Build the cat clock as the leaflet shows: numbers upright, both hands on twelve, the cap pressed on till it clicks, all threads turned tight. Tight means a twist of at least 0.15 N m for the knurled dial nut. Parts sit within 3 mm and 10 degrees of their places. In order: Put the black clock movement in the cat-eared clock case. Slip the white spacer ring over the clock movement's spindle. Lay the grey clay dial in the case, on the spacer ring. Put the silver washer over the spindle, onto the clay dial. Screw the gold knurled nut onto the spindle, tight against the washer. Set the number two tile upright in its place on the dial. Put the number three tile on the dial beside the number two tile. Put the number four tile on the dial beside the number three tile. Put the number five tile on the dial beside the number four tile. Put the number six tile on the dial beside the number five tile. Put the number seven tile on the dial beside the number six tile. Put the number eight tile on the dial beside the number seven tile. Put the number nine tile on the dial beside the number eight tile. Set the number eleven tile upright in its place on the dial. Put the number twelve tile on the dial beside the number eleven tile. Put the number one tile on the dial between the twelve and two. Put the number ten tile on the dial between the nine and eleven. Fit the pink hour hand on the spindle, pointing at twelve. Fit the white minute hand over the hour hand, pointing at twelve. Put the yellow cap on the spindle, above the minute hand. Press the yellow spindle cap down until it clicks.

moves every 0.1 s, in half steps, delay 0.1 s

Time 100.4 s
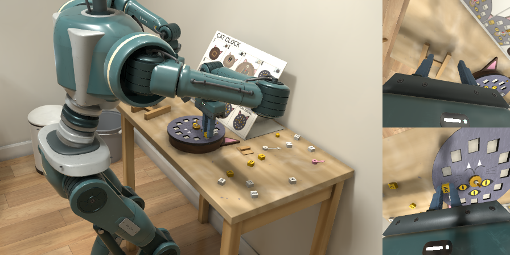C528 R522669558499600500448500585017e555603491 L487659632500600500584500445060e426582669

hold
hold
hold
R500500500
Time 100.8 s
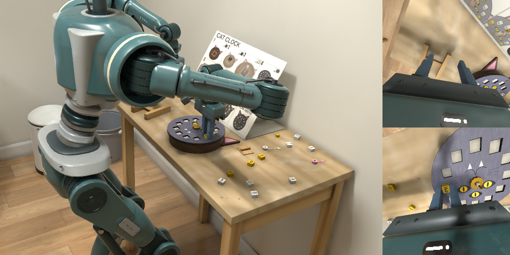C528 R522670558499600500448500585017e555604491 L487659632500600500584500445060e426582669

hold
hold
R500500500500500500510
R500500500500500500507
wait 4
R502490498
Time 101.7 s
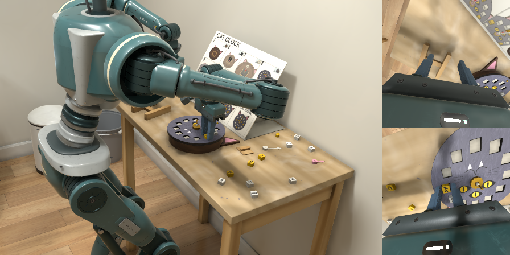C528 R522670558499600500448500585024e555604491 L487659632500600500584500445060e426582669

R505470495
R525462483500502500500
R555468460500506500500e496470438
R580484441500508500507e488472411
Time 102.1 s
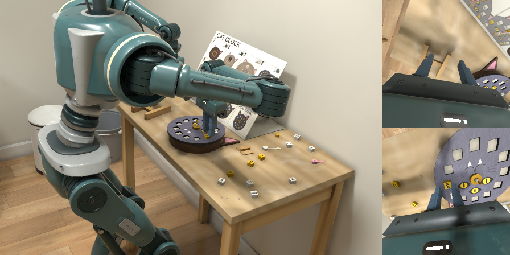C528 R524665557499600500448500586024e555601488 L487659632500600500584500445060e426582669

R591500433502510500500
R594512432500512500500
R596518432500514498500
R595518434500514498500
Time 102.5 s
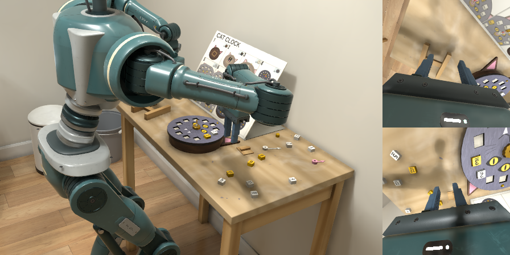C528 R542665543499600500455500589031e551597469 L487659632500600500584500445060e426582669

R594518432500514500500
R596518432500512500500
R594518432500512500500
R592518432500512498500
